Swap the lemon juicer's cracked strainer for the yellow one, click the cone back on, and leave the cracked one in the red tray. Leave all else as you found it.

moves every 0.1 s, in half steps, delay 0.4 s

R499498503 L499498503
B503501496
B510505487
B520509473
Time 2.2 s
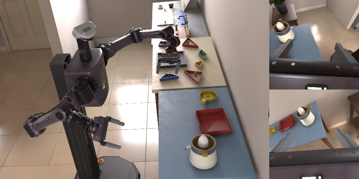C533 R459752541585553506484535408110e345752573 L522751670470550419409512541110e479729772

B529513460
L506504504 B538516450
B545519441
B550520434
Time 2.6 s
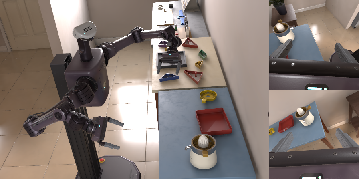C533 R458752540585553503482535408110e346752574 L524750668468551420411512543110e483729771

B553521430
B554521429
B553521429
L496498501 B550520432
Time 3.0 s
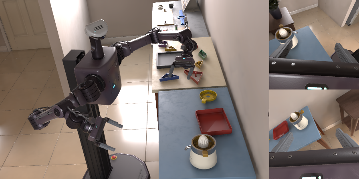C533 R454752536584553489467535412110e348752587 L540751652455550426419512557110e513729761

B546518438
B540516446
B532513457
B523510468
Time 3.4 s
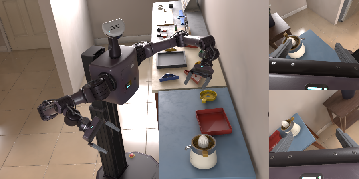C533 R448752532580553472449535422110e355752604 L557751626440550438433512573110e553729739

B514506481
hold
R495498504
hold
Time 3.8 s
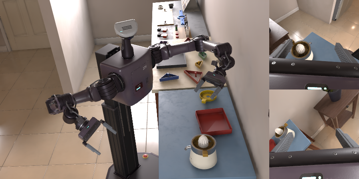C533 R443752529574553460437535431110e363752617 L565751606431550448445512583110e581729716

hold
hold
hold
hold
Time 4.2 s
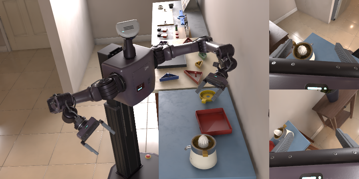C533 R441752530574553458436535432110e364752619 L565750603431551449447512584110e586729711

hold
R519502513499496503466 L496510501501494502500
R543510521499490504500 L496526495501486502500
R569516530498484507500 L499542490499476504500
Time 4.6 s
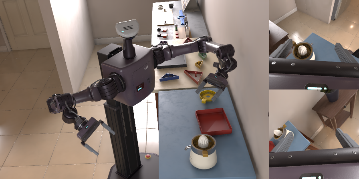C533 R442752529574553458436535432110e364752619 L565751603430550449447512584110e586729711

R588522536497480509500 L497554486500470506500
R598524541497478509500e506492443 L495560485502466506500
R598524541497478511500e509488434 L495562485502464506500
R596524542497478511500e513478426 L495562485502464506500
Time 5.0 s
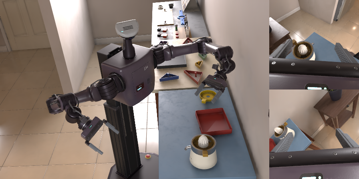C533 R448754532574555462439534429110e364752617 L565755601434550444441511580110e586732712

R596526542497478511500e521474417 L495562485502464506500
R596526542496478512500 L496562487502464506500
R598524541496478514500 L497564486502464506500
R599524543496480514500 L498562488501466504500
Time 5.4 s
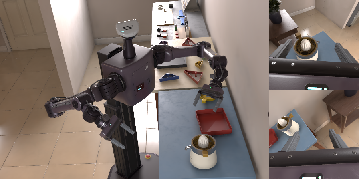C533 R469760540575560473449527419076e366749606 L564768598448548429422506562110e585743721

R596526542494480515500 L498556488503468503500
R596526542494478515500 L497544492503474501500
R596524542496478514500 L497530497500482500500
R596524540495480516500 L497516499500492500500
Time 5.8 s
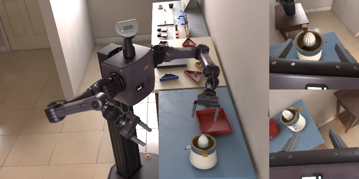C533 R491766548572567484461520410076e372742586 L563782594467548419408502539110e583750726

R594524540493480517500
R596524542495480516500 L501498502
R594526542495480516500e637478454
R594524542493480517500
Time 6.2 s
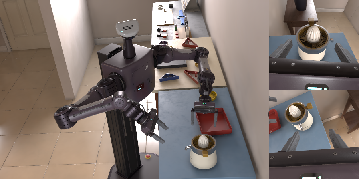C533 R513772557566575492474514404076e391735563 L563791592481549415403500522110e581755727

R594522540493480517500
R591524539493480517500
R584524535492482515500
R566516528496486512500
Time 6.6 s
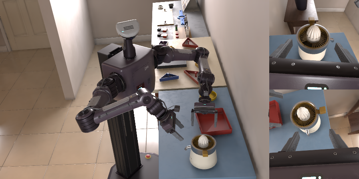C533 R534778565556583499487507401076e420731549 L563792592481549415403500522110e581755726

R545510521496490508500e567480518
R520504510
R503498503
R496498499500500500500
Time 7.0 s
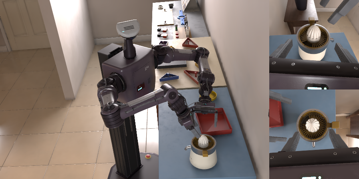C533 R555784573544590502502501400076e455726550 L563792592481549415403500522110e581755726

hold
R498500501
hold
hold
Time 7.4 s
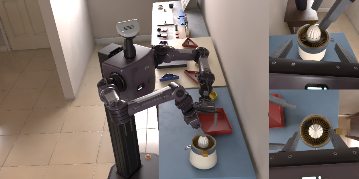C533 R558784575542591502504500400076e458724551 L563791592480549415403500523110e581755727

R496498501 L497498503
R494496502 L495496504
hold
L498498501
hold
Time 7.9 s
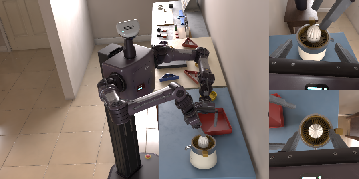C533 R558784575542591502504500400076e459724551 L563792592480549415403500523110e581755727

hold
R502516499 L496504487
R508534497 L492512469
R511554496 L489522449
R511564496 L486528439501498502500
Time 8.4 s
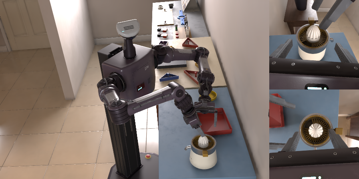C533 R558784575542591502504500400076e458724551 L563791592480549415403500522110e581755727

R506562498 L487530448
R501552502 L490528465
R497540505 L494524483
R497530503 L496520495
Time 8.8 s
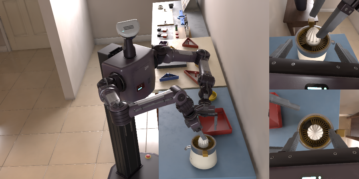C533 R559791574542591502504500400076e460727551 L562794586480549415403500523110e582758720

R496518501 L498512501
L498506501
hold
hold
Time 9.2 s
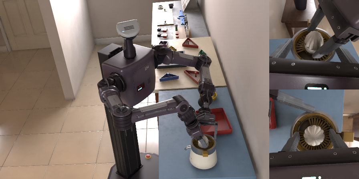C533 R561803574542591502504500400076e461733551 L560801577481549415402499522110e581762711

hold
hold
R501498502
hold
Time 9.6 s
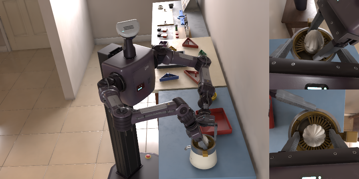C533 R560806574542591502504500400076e461734550 L560801576481548414402500522110e581763711

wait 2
R498498501500500500460
R498498501500500500460
R498498501500500500460
hold
R500498500500500500460
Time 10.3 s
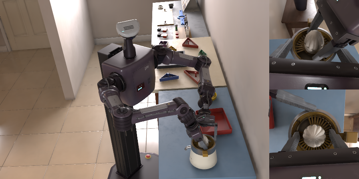C533 R561806574542591502504500400076e461734551 L560801576481548414402500522110e581763711

R499498503500500500490
R499498503500500500490
R499498503500500500490
hold
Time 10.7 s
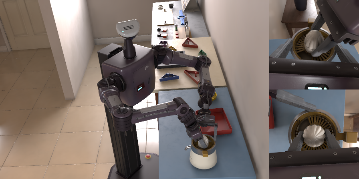C533 R561806574542591502504500400053e461734551 L560801576481548414402500522110e581763711

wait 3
R499494503
R499490503
R499484503
R499478503
R499472503
R498480501
R498472501
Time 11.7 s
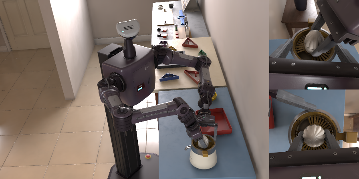C533 R561806574542591502504500400052e461734551 L560801576481548414402500522110e581763711

R496456501
R485434501e492468501
R468422500e476462497
R437438496500498500500
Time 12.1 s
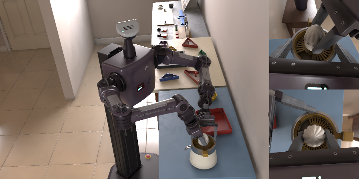C533 R561801574542591502504500400052e461732551 L560801576481548414402500521110e581763711

R408464495500496500500 L497502503
R392486494500496500500 L496486501
R388500493500496500500 L496466495504500501500
R391506494501494502500 L497456478516496497500
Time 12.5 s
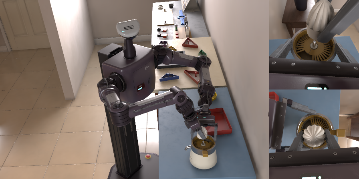C533 R556786574543590502504500400052e454725550 L560801576481548414402500522110e581763711

R398506498 L496460461528494495500
R419504498501496502500 L496472451532492494500
R444504498 L496484449534492495500
R473502501 L495490453536490494500
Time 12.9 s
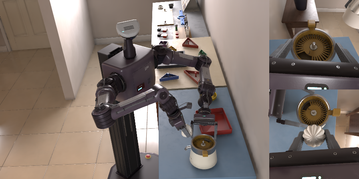C533 R533784572543590503508500400052e431727548 L560797575482551416402500521110e582760707

L497490454536490494500
R501498504500500500500 L496492457534492495500
L495490460532492496500
L494490470524494496500
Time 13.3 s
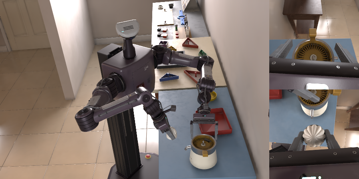C533 R518785571542591504510500400052e419730550 L559793565487568428401499516110e582752689

L496492482516496499500
R499498504 L500496494508496499500
hold
hold
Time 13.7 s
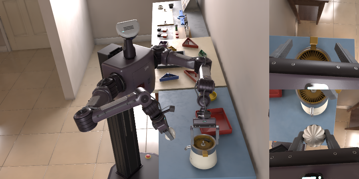C533 R518785571542591504510500401052e418730550 L558791555494585447400499510110e572739665

hold
hold
hold
L498518501500500500460
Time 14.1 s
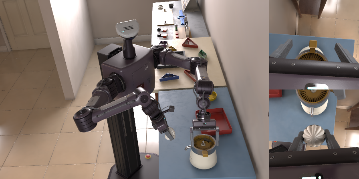C533 R517785571542591504510500400052e418730550 L558790552496589454400499507110e567735657

L499538498500502500460
L499552498499502498460
L499556498
L498552501498500501460
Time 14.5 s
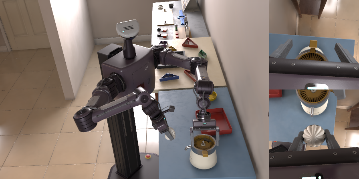C533 R517785571542591504510500401052e418730550 L558790552496589454400500507110e567735657

L499538503498498501471
L501520504
L499506504500500500500
hold
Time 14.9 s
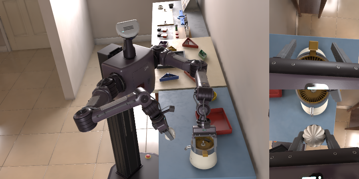C533 R517785571542591504510500400052e418730550 L557801551497589454400500508083e566740657

hold
hold
hold
hold
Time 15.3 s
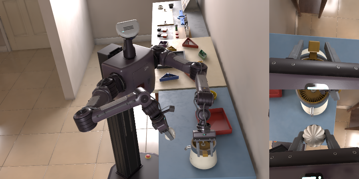C533 R517785571542591504510500400052e418730550 L558807551497589454400500507054e566743657

hold
L502498506
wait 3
L499498503500500500460
L499498503500500500460
L499496504500500500460
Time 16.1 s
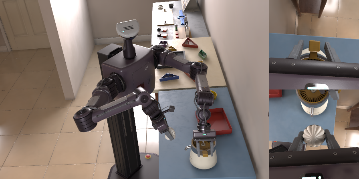C533 R517785571542591504510500400052e418730550 L558806551497589454400500507054e566743657

hold
L499498504500500500460
L499500504500500500470
hold
hold
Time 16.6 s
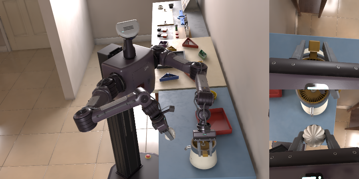C533 R517785571542591504510500400052e418730550 L558806551497589454400500507037e566743657

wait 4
L499478503
L499454504
L503432516
L511424532500498500500
L523440564500496500500
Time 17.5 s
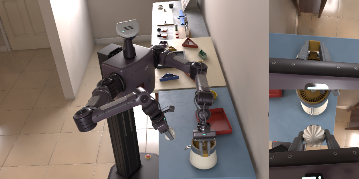C533 R517785571542591504510500400052e418730550 L558806551497589454400500507025e566743657

L535470592500494500500
L541498604500492500500
L540514607500492500500
L539528603500492500500
